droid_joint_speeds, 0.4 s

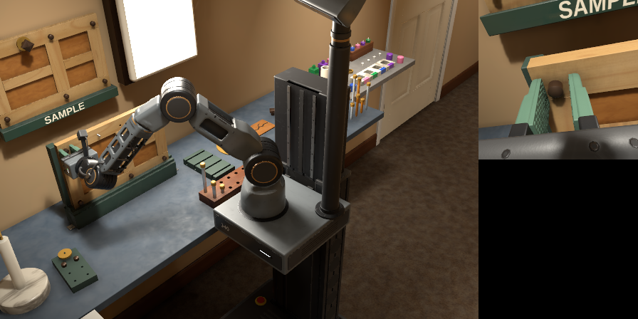R joints 39 38 100 -122 66 146, 428 -483 1107, 1 -100 1, -100 -1 0, 25. Torso joints 542. Base. Camera 958 885 1964, -56 -61 -56, -72 70 -5

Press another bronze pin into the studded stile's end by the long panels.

[-0.02, -0.01, 0.03, 0.01, 0.02, 0.01, 0.73, 0.000, 0.000, 0.000, 0.002]
